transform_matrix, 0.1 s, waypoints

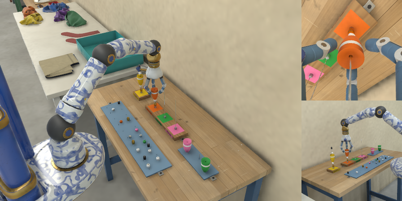R 630 40 139, -1 1 -100, 99 -12 -2, 47, tips 0 -32 146, 27 15 147, -27 15 146. Base. Camera -287 -910 979, 56 60 -57, 71 -71 -5
matrix: 0.119 0.993 -0.014 0.630 0.993 -0.118 0.013 0.040 0.011 -0.015 -1.000 0.139; gripper: 0.047; thumb: 0.000 -0.032 0.146; index: 0.027 0.015 0.147; middle: -0.027 0.015 0.146
base: 0.000 0.000 0.000

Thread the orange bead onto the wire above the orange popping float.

matrix: 0.118 0.993 0.000 0.628 0.993 -0.118 0.005 0.041 0.005 0.000 -1.000 0.155; gripper: 0.051; thumb: 0.000 -0.034 0.146; index: 0.029 0.017 0.146; middle: -0.029 0.017 0.146
